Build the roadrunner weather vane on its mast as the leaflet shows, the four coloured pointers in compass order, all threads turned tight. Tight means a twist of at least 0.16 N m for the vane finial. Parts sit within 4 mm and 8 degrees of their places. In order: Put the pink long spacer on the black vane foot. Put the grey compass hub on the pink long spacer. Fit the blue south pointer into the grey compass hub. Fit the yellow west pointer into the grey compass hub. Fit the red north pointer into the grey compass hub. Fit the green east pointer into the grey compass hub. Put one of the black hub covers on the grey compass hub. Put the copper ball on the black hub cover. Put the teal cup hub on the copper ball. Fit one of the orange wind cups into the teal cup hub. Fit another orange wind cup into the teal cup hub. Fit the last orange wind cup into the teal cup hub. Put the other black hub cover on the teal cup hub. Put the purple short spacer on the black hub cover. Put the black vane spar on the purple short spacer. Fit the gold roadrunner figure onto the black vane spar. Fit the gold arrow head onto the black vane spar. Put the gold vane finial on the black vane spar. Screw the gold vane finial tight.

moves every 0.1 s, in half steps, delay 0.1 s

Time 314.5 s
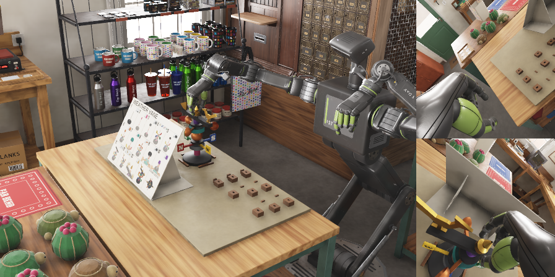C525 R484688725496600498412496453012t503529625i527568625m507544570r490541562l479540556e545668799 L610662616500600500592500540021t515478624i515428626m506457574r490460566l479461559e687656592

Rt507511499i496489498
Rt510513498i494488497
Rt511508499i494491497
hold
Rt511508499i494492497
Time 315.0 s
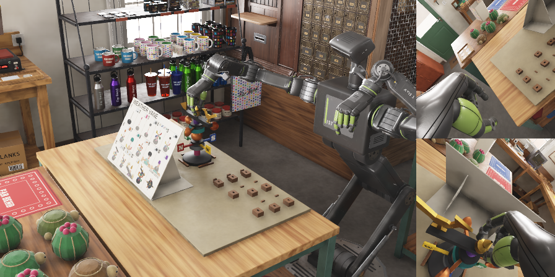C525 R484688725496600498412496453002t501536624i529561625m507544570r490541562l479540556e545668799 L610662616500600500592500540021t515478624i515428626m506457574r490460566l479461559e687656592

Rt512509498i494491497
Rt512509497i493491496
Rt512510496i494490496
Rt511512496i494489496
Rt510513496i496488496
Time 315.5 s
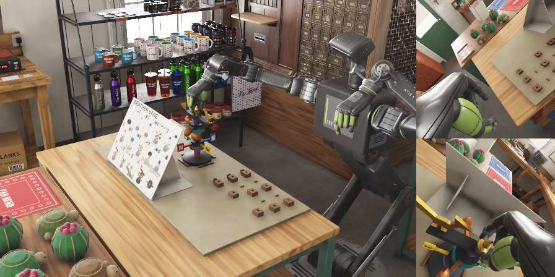C525 R484688725496600498412496453009t509531624i521565625m507544570r490541562l479540556e545668799 L610662616500600500592500540021t515478624i515428626m506457574r490460566l479461559e687656592

R504496501t509513496
Rt503499500i498501500
Rt501496500i499504500
Rt500496500i500504500
Rt496497499i504502499
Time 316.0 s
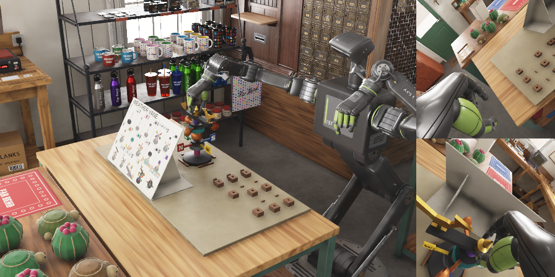C525 R484688725496600498412496453013t515529625i515569625m507544570r490541562l479540556e545668799 L610662616500600500592500540021t515478624i515428626m506457574r490460566l479461559e687656592

Rt489501500i510499500
Rt485505500i514495500
Rt487507500i512493500
Rt495509499i505492499
Rt504511499i498490498
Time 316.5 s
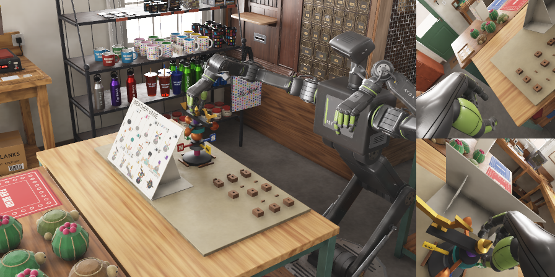C525 R484688725496600498412496453010t500530624i530566625m507544570r490541562l479540556e545668799 L610662616500600500592500540021t515478624i515428626m506457574r490460566l479461559e687656592

Rt509513498i493488497
R502498500t511508500
Rt511508499
Rt511508499i495491497
Rt511508498i494491497
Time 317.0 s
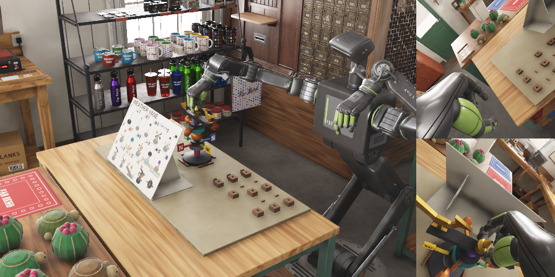C525 R484688725496600498412496453003t502535624i528562625m507544570r490541562l479540556e545668799 L610662616500600500592500540021t515478624i515428626m506457574r490460566l479461559e687656592

Rt512509497i494491496
Rt512510496i494490496
Rt512511496i494490496
Rt511512496i495489496
Ri496488496
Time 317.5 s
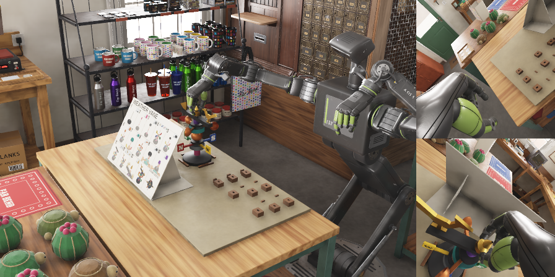C525 R484689725496600498412496453009t510531624i520565625m507544570r490541562l479540556e545668799 L610662616500600500592500540021t515478624i515428626m506457574r490460566l479461559e687656592

Rt504500500i497500500
Rt502497500i499503500
Rt501496500i500504500
Rt498497499i502503499
Rt492499500i508500500
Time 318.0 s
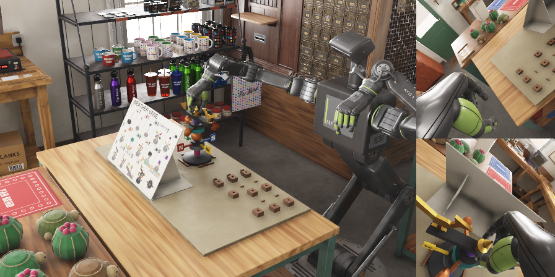C525 R484688725496600498412496453014t516528624i515570625m507544570r490541562l479540556e545668799 L610662616500600500592500540021t515478624i515428626m506457574r490460566l479461559e687656592

Rt486503500i513496500
Rt485507500i513493500
Rt492508500i508493500
Rt500510499i500491499
Rt508512499i495489498
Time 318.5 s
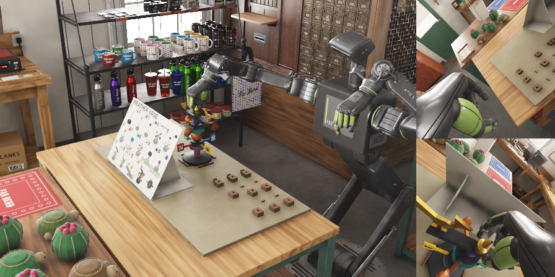C525 R484688725496600498412496453008t499532624i531564625m507544570r490541562l479540556e545668799 L610662616500600500592500540021t515478624i515428626m506457574r490460566l479461559e687656592

Rt510513498i494488496
Rt511508499i495491497
Rt511508499i495492497
Rt512508498i494492497
Ri494491496
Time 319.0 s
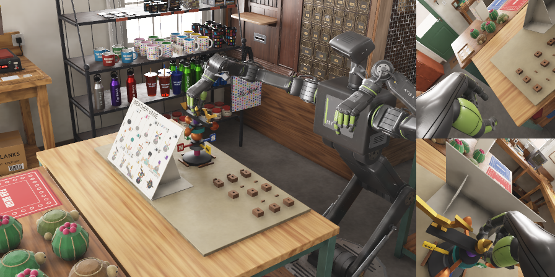C525 R484689725496600498412496453003t503535624i528561625m507544570r490541562l479540556e545668799 L610662616500600500592500540021t515478624i515428626m506457574r490460566l479461559e687656592

Rt512509497i493491496
Rt512510496i493490496
Rt512511496i494489496
Rt510513496i496488496
hold
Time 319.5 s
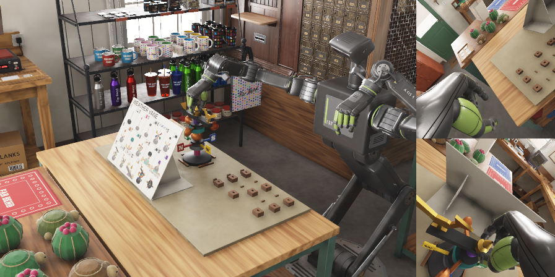C525 R484689725496600498412496453009t511530624i519566625m507544570r490541562l479540556e545668799 L610662616500600500592500540021t515478624i515428626m506457574r490460566l479461559e687656592

Rt502499500i498502500
Rt501496500i499504500
Rt500496500i501504500
Rt495498500i506502500
Rt488502500i511498500
